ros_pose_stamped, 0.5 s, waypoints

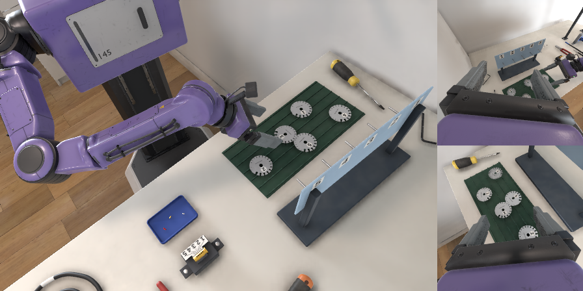R 478 189 909, 24 70 -68, 96 -26 6, 94. L 412 462 1182, 85 -31 -41, -42 -89 -19, 94. Camera 821 -79 1518, -50 20 -84, 51 85 -10
right_pose: {position: {x: 0.4779, y: 0.1894, z: 0.9091}, orientation: {x: -0.719, y: -0.566, z: -0.337, w: 0.220}}
right_gripper: {position: 0.0940}
left_pose: {position: {x: 0.4123, y: 0.4619, z: 1.1824}, orientation: {x: 0.808, y: -0.233, z: 0.540, w: 0.038}}
left_gripper: {position: 0.0940}

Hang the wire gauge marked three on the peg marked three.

right_pose: {position: {x: 0.4629, y: 0.2349, z: 0.9185}, orientation: {x: -0.721, y: -0.512, z: -0.394, w: 0.251}}
left_pose: {position: {x: 0.4121, y: 0.4616, z: 1.1828}, orientation: {x: 0.808, y: -0.233, z: 0.540, w: 0.038}}
